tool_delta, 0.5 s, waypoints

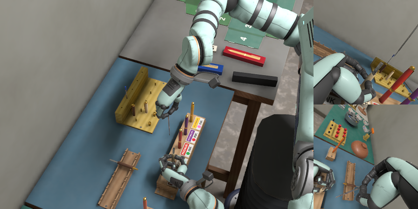R 26 913 684, -2 100 -1, -79 -3 -61, 0, tips 15 31 91, 16 44 92, 6 37 54. L 45 1072 656, 7 18 98, 100 -2 -6, 0, tips 15 -30 90, 16 -47 91, 5 -37 54. Base. Camera 1999, 0 78 62, 100 0 0

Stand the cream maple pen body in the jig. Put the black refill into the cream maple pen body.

R500500500500500500501t500504498i500496498m500500500 L493503499t501496498i500503499m500501501 B500500500
